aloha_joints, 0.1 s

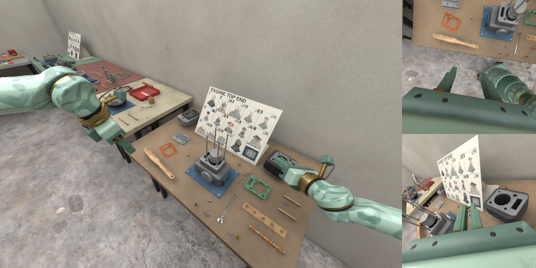R joints 35 71 -65 119 -17 -41 -53, 514 -301 186, 92 20 -34, 10 -95 -30, 9. L joints 120 56 -115 112 -104 77 -13, 485 239 301, 19 -18 -96, -70 -72 0, 55. Torso joints 337. Base. Head 0 41. Camera 150 0 641, 75 0 -66, 0 -100 0
[2.101, 0.975, -2.002, 1.953, -1.816, 1.352, -0.226, 0.50, 0.616, 1.245, -1.140, 2.082, -0.303, -0.716, -0.931, 0.08, 0.337, 0.000, 0.000, 0.000, 0.001, 0.722]

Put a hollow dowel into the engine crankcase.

[2.101, 0.975, -2.002, 1.953, -1.815, 1.352, -0.226, 0.50, 0.712, 1.230, -1.130, 2.015, -0.459, -0.375, -1.007, 0.00, 0.337, 0.000, 0.000, 0.000, 0.001, 0.722]
